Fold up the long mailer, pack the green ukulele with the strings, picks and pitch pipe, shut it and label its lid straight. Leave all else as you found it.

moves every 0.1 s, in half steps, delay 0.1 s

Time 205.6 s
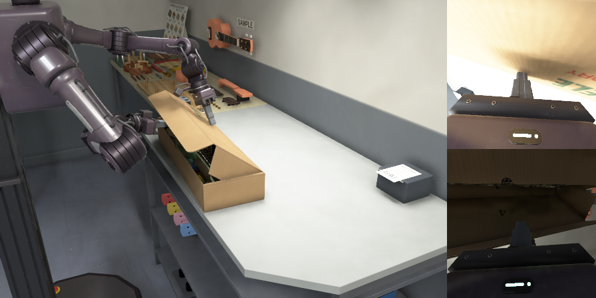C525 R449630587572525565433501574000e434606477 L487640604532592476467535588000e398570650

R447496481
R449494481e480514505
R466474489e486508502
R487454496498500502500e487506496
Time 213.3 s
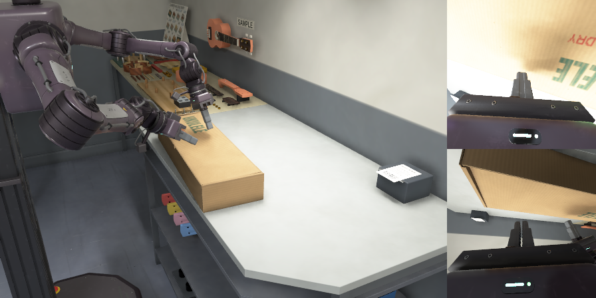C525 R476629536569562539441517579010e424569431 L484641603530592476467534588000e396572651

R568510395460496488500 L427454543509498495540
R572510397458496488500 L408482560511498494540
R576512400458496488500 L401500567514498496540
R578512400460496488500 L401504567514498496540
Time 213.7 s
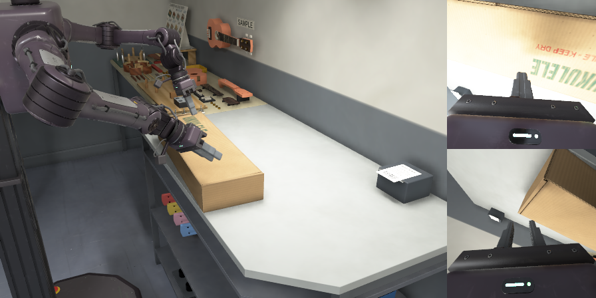C525 R495632510574564519442549565030e421555427 L464632615535593486466526590010e378566665

R578512396460496490500 L400504565514498496540
R574512396460498490500 L398502565516498496540
R574510398460496488500 L396502566516498496540
R574510398460496488500 L397504568516498496540
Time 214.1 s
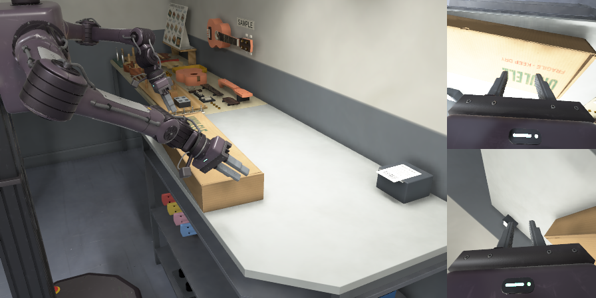C525 R514635487580560502445571544030e421554427 L442633630538592497465517592068e354563672

R574510398460496488500 L399504567514498496540
R574510398460496488500 L399502567514498496528
R576510398460496488500 L399502567516498496500
R569508407462496489500 L397502568516498496500
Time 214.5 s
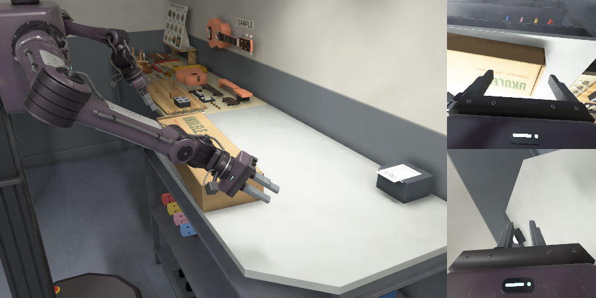C525 R531638464585551487451586517030e422559428 L419634644541591509464508593110e325551671

R541504446477498493500e514520512 L396502566514498496500e383428448
R512500484 L404502562514498496500
R498496500 L441500541508498497500
hold
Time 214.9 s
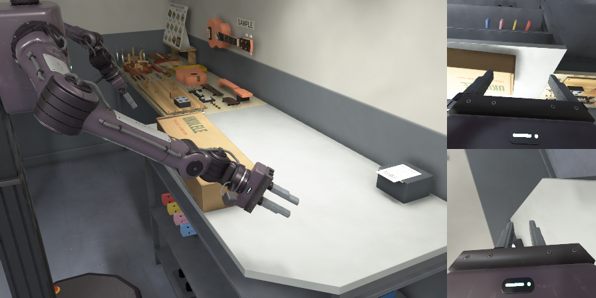C525 R537638457587547483454588508030e424561429 L400634656543588517463500593110e304537660

L498502502
hold
L498500500
hold
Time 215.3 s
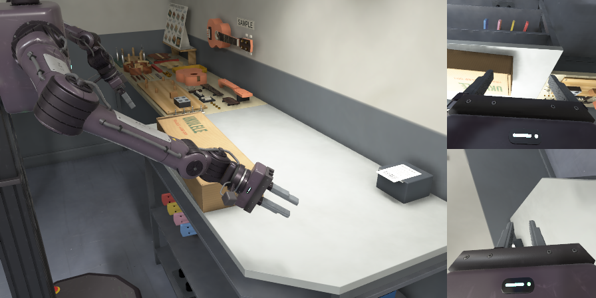C525 R537638457587547483454588508030e424561429 L401634657543589517463500593110e304537660

hold
R496498501
R494496501 L496500501
hold
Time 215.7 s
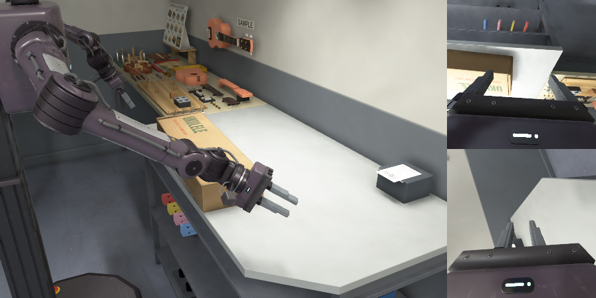C525 R537638457587547483454588508030e424561429 L400634656543589517463500593110e304537660

hold
L498500498
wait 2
B501495505
B502487514
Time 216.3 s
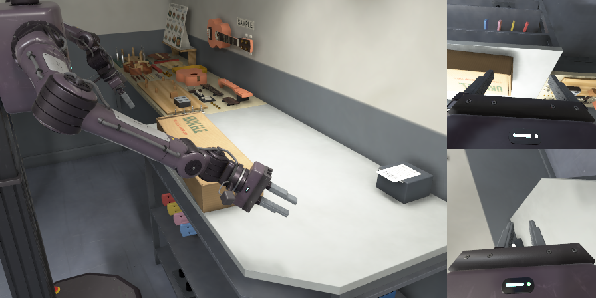C525 R536638457587547483454588508030e425561429 L400634656543589517463500593110e304537659

B504477525
L501496494502500500500 B506468534
R503504492 B508460543
B509453551
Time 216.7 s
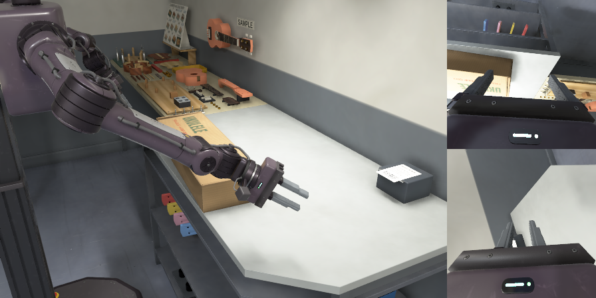C525 R549638464588547491453588504030e443561426 L396634651542588521455500589110e300537642

B510448557
B511445561
B513442564
B513441565
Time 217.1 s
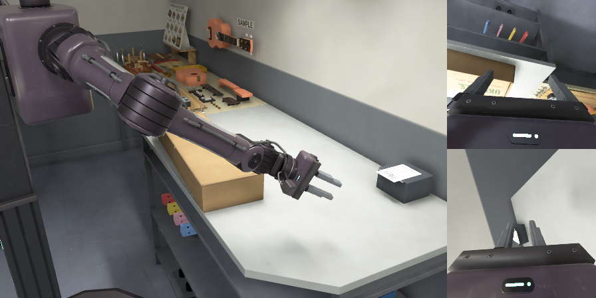C525 R570638478588547505453588497030e468561424 L390634639538588527441500581110e296537619

B513442564
B512444561
B511448557
B509453551
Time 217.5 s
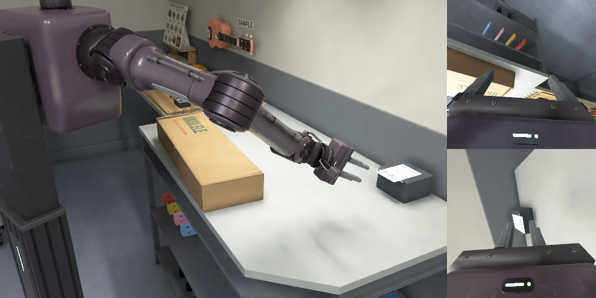C525 R595638501585547522455588488030e505561428 L386634623532588535427500568110e298537585

B508460544
B506468536
B504477526
B502486515
